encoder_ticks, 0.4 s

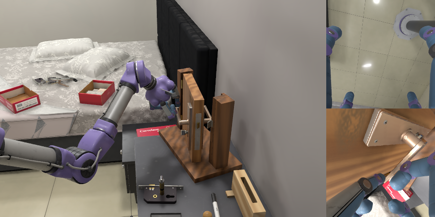R joints 41 12 80 20 -97 -88, 820 -448 248, 60 -36 -72, -17 82 -55, 14, tips 0 0 178, 34 0 132, 0 34 132, -35 0 132. L joints 24 146 122 -64 105 -106, 329 363 552, 0 0 -100, 0 -100 0, 195, tips 0 110 179, 110 0 179, 0 -110 179, -110 0 179. Camera -242 -907 872, 78 39 -49, 43 -90 -2
2510,2181,2963,2280,940,1045,14,0,0,178,34,0,132,0,34,132,-35,0,132,2324,3711,3437,1324,3243,843,195,0,110,179,110,0,179,0,-110,179,-110,0,179

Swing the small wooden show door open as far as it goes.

2561,2271,3004,2591,824,1068,15,0,1,178,34,0,132,0,34,132,-35,0,132,2323,3712,3437,1324,3243,843,195,0,110,179,110,0,179,0,-110,179,-110,0,179
